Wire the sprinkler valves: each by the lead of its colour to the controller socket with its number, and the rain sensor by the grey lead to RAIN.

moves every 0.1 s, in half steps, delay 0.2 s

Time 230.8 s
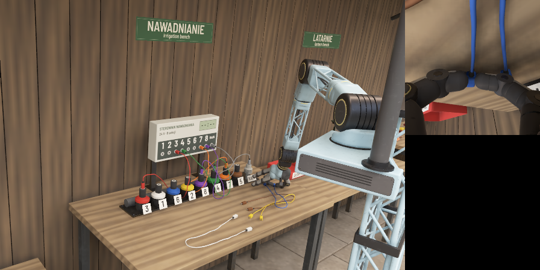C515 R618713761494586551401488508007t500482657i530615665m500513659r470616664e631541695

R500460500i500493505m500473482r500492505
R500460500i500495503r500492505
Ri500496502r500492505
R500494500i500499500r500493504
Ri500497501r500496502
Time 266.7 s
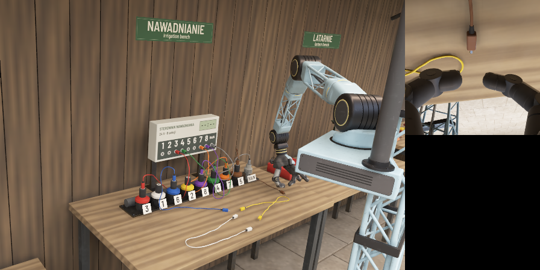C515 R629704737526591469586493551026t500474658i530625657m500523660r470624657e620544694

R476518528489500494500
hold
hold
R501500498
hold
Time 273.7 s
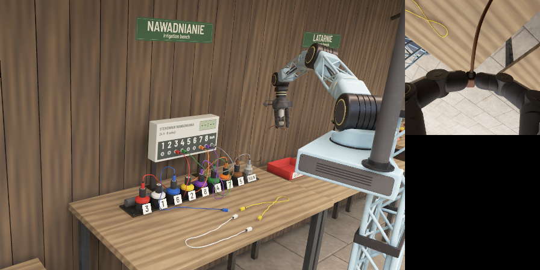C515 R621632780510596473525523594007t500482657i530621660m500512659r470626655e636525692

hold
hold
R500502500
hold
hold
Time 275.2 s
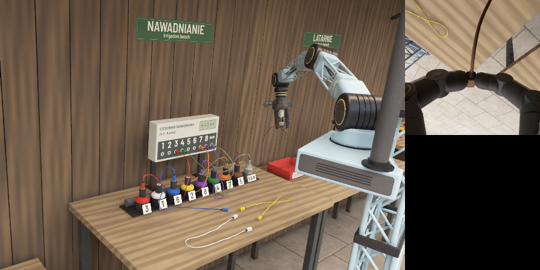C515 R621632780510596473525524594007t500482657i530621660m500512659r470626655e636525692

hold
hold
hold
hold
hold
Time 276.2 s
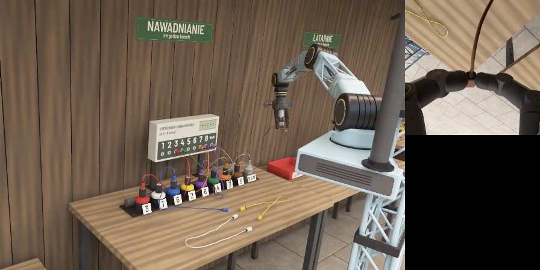C515 R621633780510596473525524594007t500482657i530621660m500512659r470626655e636525692

hold
hold
hold
hold
hold
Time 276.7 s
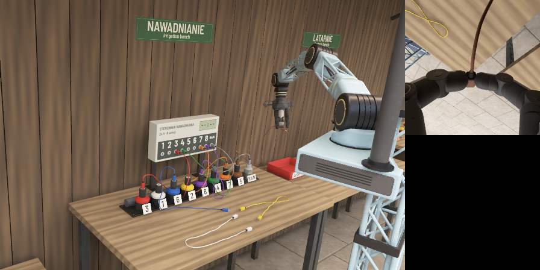C515 R621633780510596473525524594007t500482657i530621660m500512659r470626655e636525692

hold
hold
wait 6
R487476500501494503500
R475448500502486508500
R461418502502478513500
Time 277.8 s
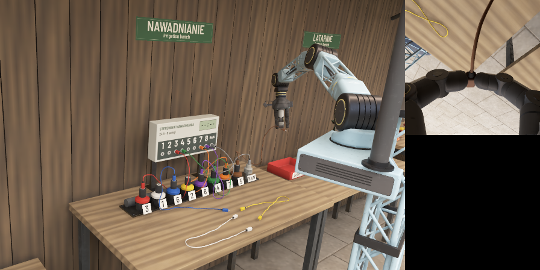C515 R621632780510596473525524594007t500482657i530621660m500512659r470626655e636525692

R457406500503474515500
R448392504504468518500
R444382502505464521500
R443376501506460523500
R441378500507458524500e509454480
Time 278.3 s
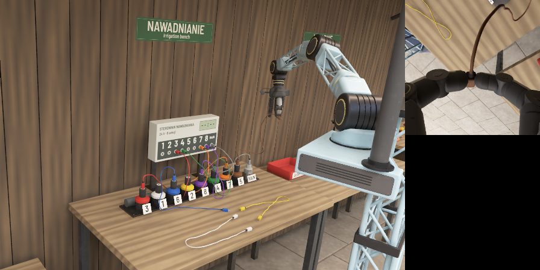C515 R610610781503597478500522597007t500482657i530621660m500512659r470626655e635511687

R435384495508456523500e508452477
R425394483508456523500
R412414460511454522500
R404442442513454523500
R404478424516454522500
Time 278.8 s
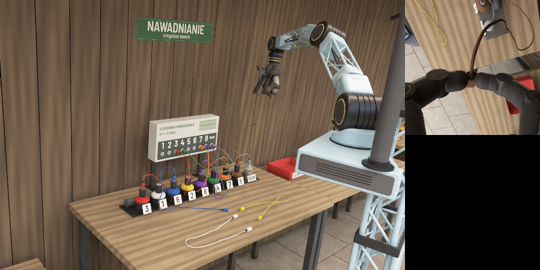C515 R593581779491598484460511591007t500482657i530621660m500512659r470626655e636497679

R409510415516454522500
R417538408517452523500e537444456
R422554408518452521500e541460465
R426568409521452520500
R424574412521450520500
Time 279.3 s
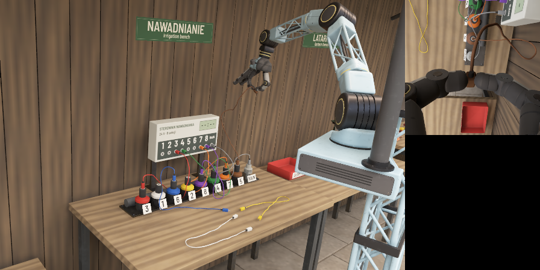C515 R570581759478597492426489566007t500482657i530621660m500512659r470626655e642480667

R423580418524450519500
R424584426524452519500
R423590432526454519500
R423594436527454517500
R422598442528456515500
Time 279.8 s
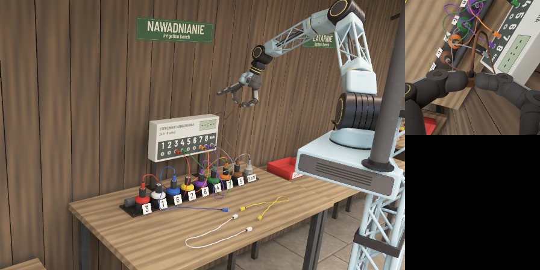C515 R552597740467594499410468530007t500482657i530621660m500512659r470626655e647479666

R422600447528456515500e489554542
R422604454529458513500e476560546
R421608460529460513500
R419610466530462512500
R419612468531464510500
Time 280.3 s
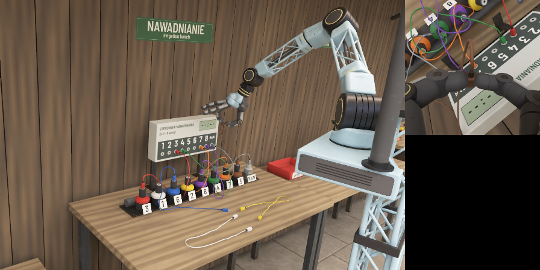C515 R530623725453588506413455480007t500482657i530621660m500512659r470626655e642492677

R419608477531466510500
R421606487529470509500
R429596505526474507500
R439582522522480505500
R454564532516486504500
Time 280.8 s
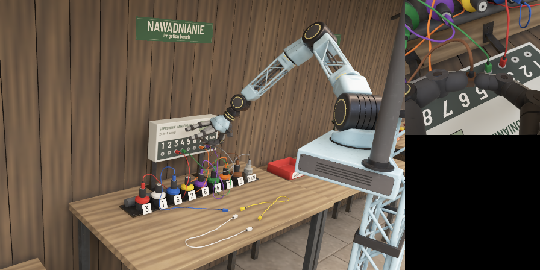C515 R512647719444582511427457447007t500482657i530621660m500512659r470626655e626506683

R463546535512490504500
R481528526
hold
hold
R501502498
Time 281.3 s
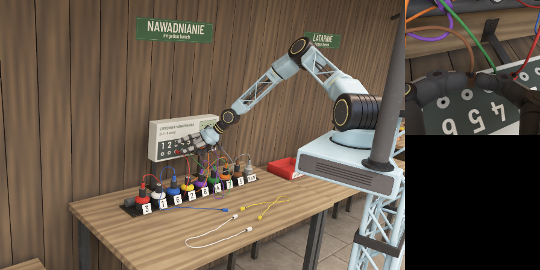C515 R500662726440579514436463433007t500482657i530621660m500512659r470626655e616522689

hold
hold
hold
R497494505
R493490512
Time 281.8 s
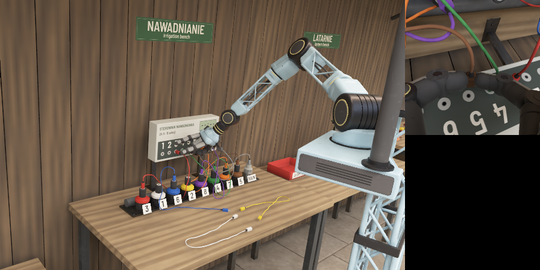C515 R500662726440578514436463433007t500482657i530621660m500512659r470626655e616522688

R492490516
R492490516
R493494512
R494496508
hold
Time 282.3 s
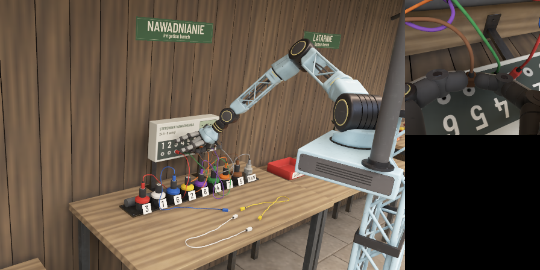C515 R498660729440579514435463433007t500482657i530621660m500512659r470626655e617524689

hold
hold
hold
R498500504
R494500506
R493500510
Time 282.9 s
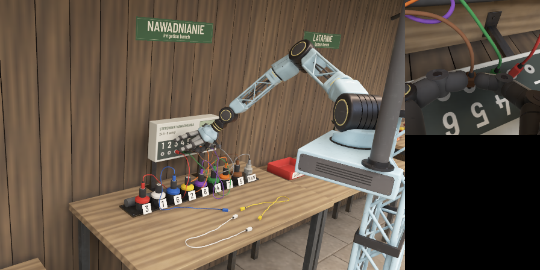C515 R498660729440579514435463433007t500482657i530621660m500512659r470626655e617524690

R493500510
R494500508
R493500510
R490500510
R488500514
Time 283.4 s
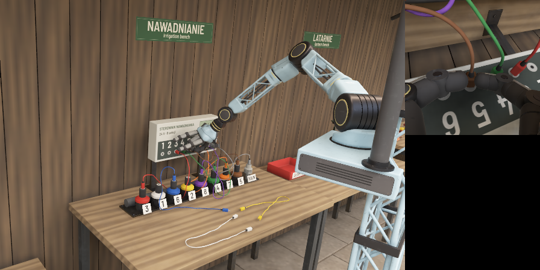C515 R496660731440579514435463433007t500482657i530621660m500513659r470626655e618526690

R487500516
R487500516
hold
R492500511i500506494r500500501
R492500511500500500500
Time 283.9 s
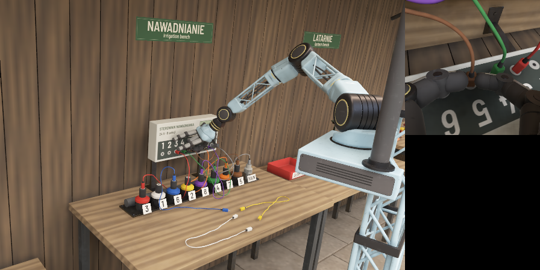C515 R495660732440579514435463434007t500482657i530621660m500513659r470626655e617527690

hold
hold
R494500506t500509495i500503497m500485492r500500499
R498500504500500500500t500501500i500501500m500499500
Rt500499500
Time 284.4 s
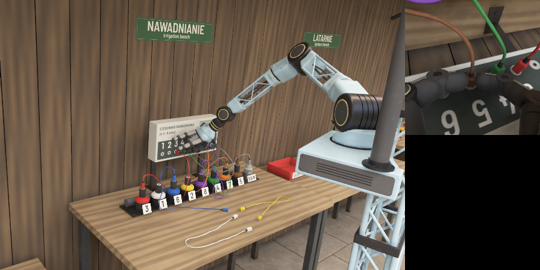C515 R495660732440579515435463434007t500482657i530622659m500513659r470626656e616527690

Rm500499500r500503497
Rt500499500i500499501m500499500
Rt500499500i500497503m500501500
R499500502t500495500i500498502m500505500r500504496
R504494500t500490501i500502498m500510500r500503497
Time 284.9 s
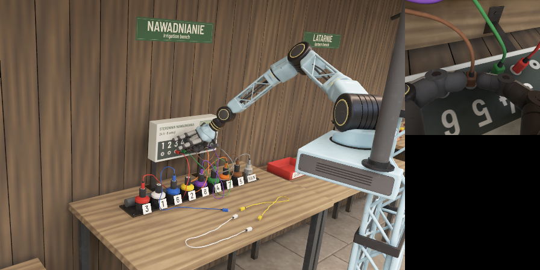C515 R495660732440579515435463434011t500481657i530622660m500515660r470624658e616526690

R515478497t500489501i500504497
R529462493t500491501m500504500
R544456476496504498500t500497500i500503497
R556464459491510495500t500503500i500502498
R555480443484520492500
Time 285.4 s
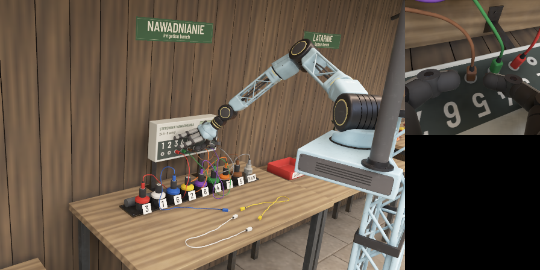C515 R499655731440579515435463434030t500470658i530623659m500524660r470623658e620519688

R553494440479528489500t500504500
R551504434474536484500r500503498
R555508432473540483500
R558512425472548480500r500501499
R560516421471554478500
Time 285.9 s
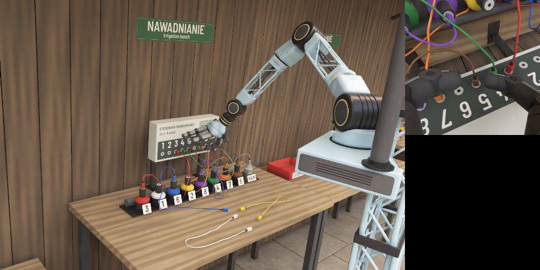C515 R512652719449585514421460453026t500474657i530624657m500524660r470624658e615503680

R557520419473558474500
R557522419474560472500e407458428
R556524421478564473500e406470430
R555528423480566474500e407482432
R552534424484566471500e400496433
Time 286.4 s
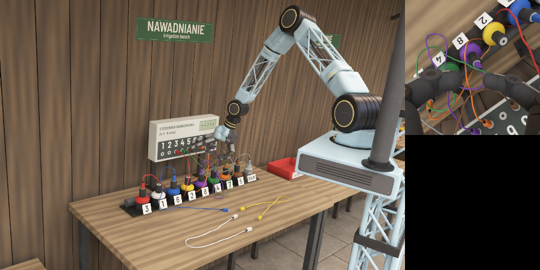C515 R529657698474596511404473509026t500474658i530624657m500523660r470625656e592487661

R547538425488566471500e401508436
R544544430493566471500e400520440
R542552434497566471500e399534444
R540560438500564470500e394550444
R533570443504562471500e389568441
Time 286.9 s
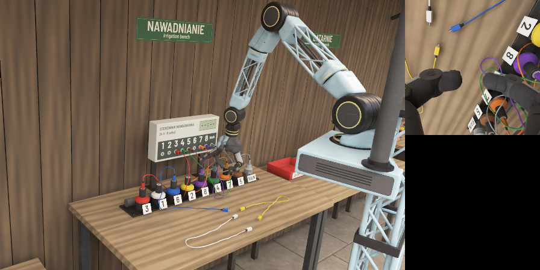C515 R542666680501600507422496563026t500474658i530624657m500523660r470625657e569489646

R526578448507562470500e387584440
R518588458511562472500
R510596464513560471500
R500598479515554472500
R489594494516548474500
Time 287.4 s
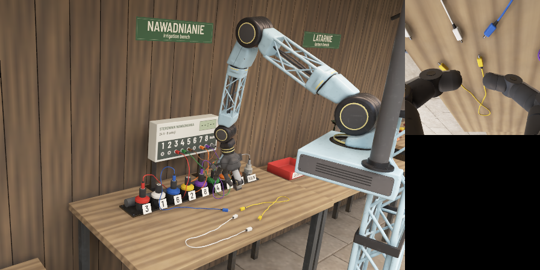C515 R550685667528596504468506594026t500474658i530624657m500523660r470625657e543511634

R475578516516542479500
R464564533515536481500
R460546542513526484500
R463534539510518490500
R476518528507510495500
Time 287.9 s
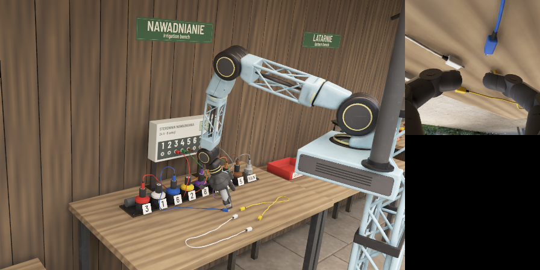C515 R545705669548588500507496600025t500474658i530624657m500523660r470625657e529540627

R491508513
hold
hold
R500512500499496502500
R498526499
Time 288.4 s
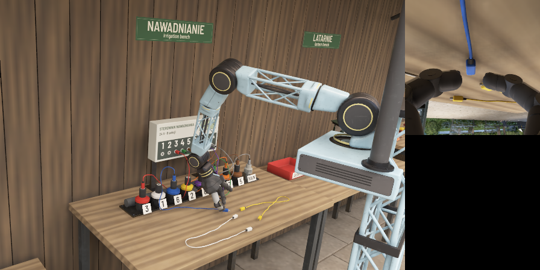C515 R541708674551586500513492599025t500474658i530624657m500523660r470625657e528545627

R498528499
R500518500
hold
R500502500
hold
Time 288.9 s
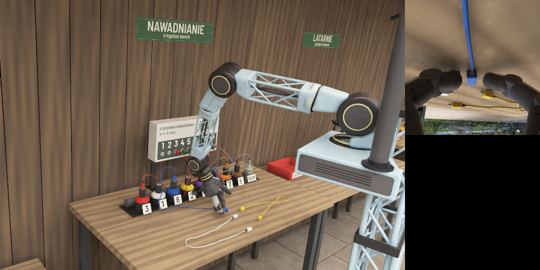C515 R541713674551586501512492599025t500474658i530625657m500523660r470625657e527549627

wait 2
Rt500503500m500497500
Rt500504500m500495500
Rt500504500
Rt500504500m500495500
Rm500495500
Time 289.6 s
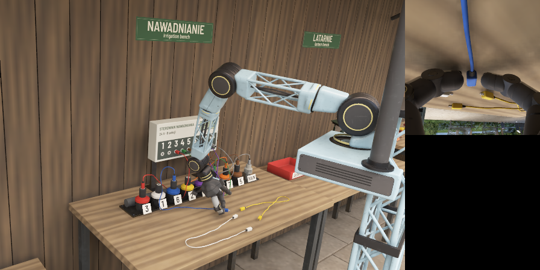C515 R541713674550586501512492599020t500477658i530625657m500520660r470625657e527549627

Rt500503500m500495500
Rt500504500m500495500
Rt500504500m500500501
Rt500506497i500497503m500490495r500497502
Rt500512492i500493506m500479487r500494505
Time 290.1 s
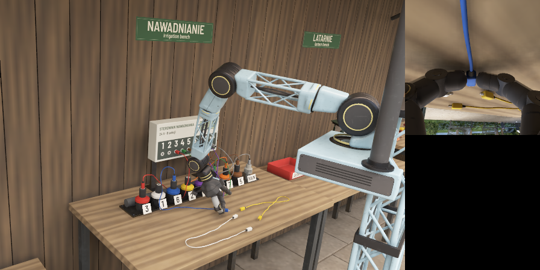C515 R541713674550586501512492599010t500481658i530625657m500515661r470625657e527549627

Rt500518488m500471479r500493506
Ri500493506m500472481r500492506
R501496498i500493506m500472481r500492506
R501488498i500492506r500492506
R501476498i500492506m500471481r500492505
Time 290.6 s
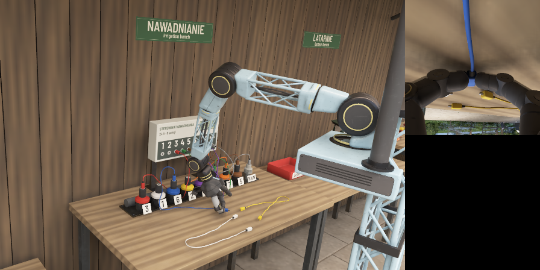C515 R541713674550586502512491599007t500483657i530622659m500513660r470615665e527549627

R502462501t500518489i500492506r500492505
R502462501i500492505m500471480r500492505
R500476500i500492505r500492505
Ri500492505r500492504
R500500500i500492505r500495502
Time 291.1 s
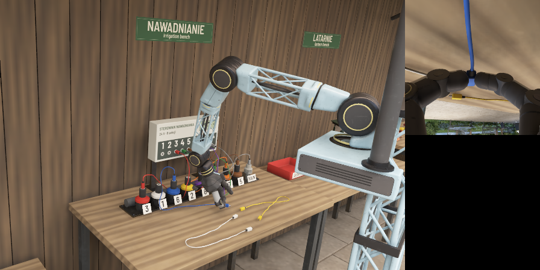C515 R541706674550587501512492599006t500483658i530609669m500513660r470603673e528542626

Ri500492505r500497501
Ri500492504r500497501
hold
hold
Ri500497501
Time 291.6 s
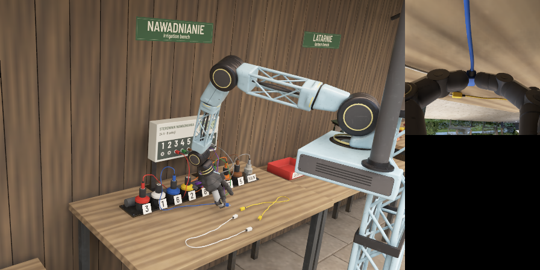C515 R541706674550586501512492599006t500483658i530597675m500513660r470595676e528542626

Ri500515491r500514493
Ri500517490r500517490
Ri500517490r500517490
Ri500515489r500516488
Ri500512490r500513490
Ri500510492r500511491
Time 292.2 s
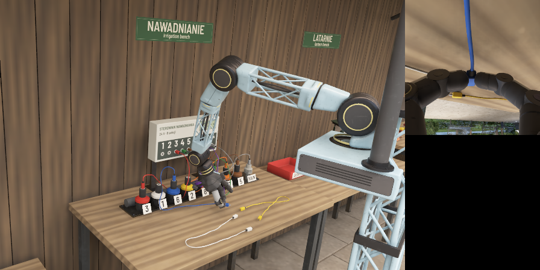C515 R541706674550586501512492599006t500483658i530616664m500513660r470615664e528542626

hold
hold
hold
hold
R500472500498492504500
R500444500494482506500
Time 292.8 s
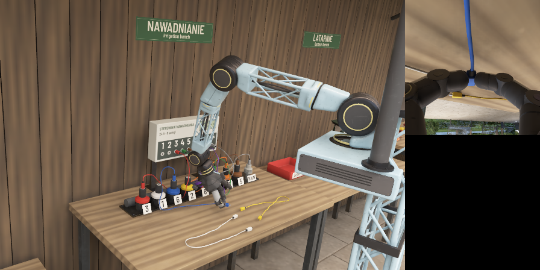C515 R541706674550586501512492599006t500483658i530626656m500513660r470626655e528542626

R500420500490472510500
R500418500486464513500
R496410503485456515500
R496406503485448515500
R493400501485442515500
